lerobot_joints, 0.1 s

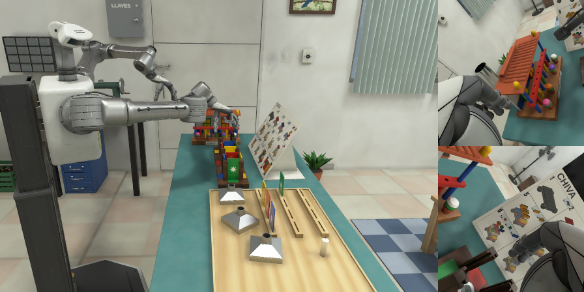R joints 86 10 -78 69 45 -90 76, 749 93 149, 2 -26 -96, 100 -6 4, 99, tips 9 -5 134, 25 108 136, 7 110 136, -11 44 71. L joints 92 96 -77 125 -104 74 -111, 512 334 265, 0 0 -100, -97 -26 0, 104, tips 9 10 133, 25 -112 135, 6 -113 135, -11 -113 131. Torso joints 696. Base. Camera 37 -1272 649, 42 84 -36, 90 -44 1
{"right_j1.pos": 86.4, "right_j2.pos": 10.4, "right_j3.pos": -78.0, "right_j4.pos": 69.2, "right_j5.pos": 45.1, "right_j6.pos": -89.7, "right_j7.pos": 76.4, "right_grip.pos": 95, "right_thumb_x.pos": 9.4, "right_thumb_y.pos": -5.5, "right_thumb_z.pos": 133.9, "right_index_x.pos": 25.2, "right_index_y.pos": 108.3, "right_index_z.pos": 135.9, "right_middle_x.pos": 7.0, "right_middle_y.pos": 110.3, "right_middle_z.pos": 135.6, "right_ring_x.pos": -10.5, "right_ring_y.pos": 43.7, "right_ring_z.pos": 71.3, "left_j1.pos": 92.0, "left_j2.pos": 95.6, "left_j3.pos": -77.4, "left_j4.pos": 125.1, "left_j5.pos": -104.0, "left_j6.pos": 73.5, "left_j7.pos": -111.1, "left_grip.pos": 100, "left_thumb_x.pos": 8.8, "left_thumb_y.pos": 9.9, "left_thumb_z.pos": 133.1, "left_index_x.pos": 24.9, "left_index_y.pos": -112.5, "left_index_z.pos": 134.8, "left_middle_x.pos": 6.5, "left_middle_y.pos": -112.6, "left_middle_z.pos": 135.3, "left_ring_x.pos": -11.4, "left_ring_y.pos": -113.2, "left_ring_z.pos": 131.3, "t1.pos": 695.5, "forward.pos": 0.0, "left.pos": 0.0, "turn_left.pos": 0.0}

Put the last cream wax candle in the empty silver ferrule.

{"right_j1.pos": 85.6, "right_j2.pos": 16.0, "right_j3.pos": -75.7, "right_j4.pos": 76.8, "right_j5.pos": 45.1, "right_j6.pos": -92.3, "right_j7.pos": 76.6, "right_grip.pos": 78, "right_thumb_x.pos": 11.4, "right_thumb_y.pos": 4.5, "right_thumb_z.pos": 133.9, "right_index_x.pos": 25.2, "right_index_y.pos": 98.3, "right_index_z.pos": 135.8, "right_middle_x.pos": 7.1, "right_middle_y.pos": 100.2, "right_middle_z.pos": 135.6, "right_ring_x.pos": -10.5, "right_ring_y.pos": 43.7, "right_ring_z.pos": 71.4, "left_j1.pos": 92.1, "left_j2.pos": 95.4, "left_j3.pos": -77.3, "left_j4.pos": 125.1, "left_j5.pos": -104.0, "left_j6.pos": 73.7, "left_j7.pos": -110.9, "left_grip.pos": 100, "left_thumb_x.pos": 8.8, "left_thumb_y.pos": 9.9, "left_thumb_z.pos": 133.1, "left_index_x.pos": 24.9, "left_index_y.pos": -112.5, "left_index_z.pos": 134.8, "left_middle_x.pos": 6.5, "left_middle_y.pos": -112.6, "left_middle_z.pos": 135.3, "left_ring_x.pos": -11.4, "left_ring_y.pos": -113.2, "left_ring_z.pos": 131.3, "t1.pos": 695.5, "forward.pos": 0.1, "left.pos": 0.2, "turn_left.pos": 0.0}
